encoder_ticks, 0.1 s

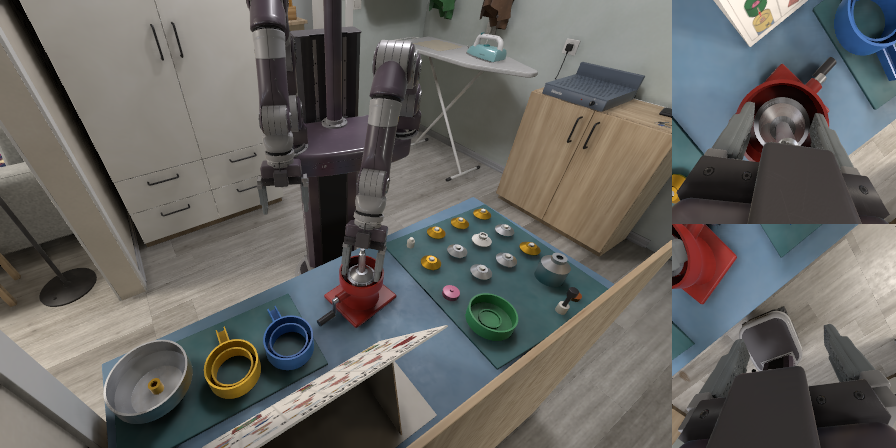R joints 12 -9 29 132 0 20 0, 310 -245 211, 14 -3 -99, -21 -98 0, 94. L joints -34 43 15 90 -2 7 2, 499 -101 111, 35 -22 -91, -55 -83 0, 70. Torso joints 697. Base. Camera 1025 -317 740, -74 21 -64, 29 96 -1
2190,1950,2375,3544,2047,2276,2044,94,1667,2539,2224,3073,2027,2126,2069,70,697,0,0,2048

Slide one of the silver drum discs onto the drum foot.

2190,1950,2375,3545,2047,2276,2044,94,1667,2538,2224,3073,2025,2126,2071,70,697,0,0,2048
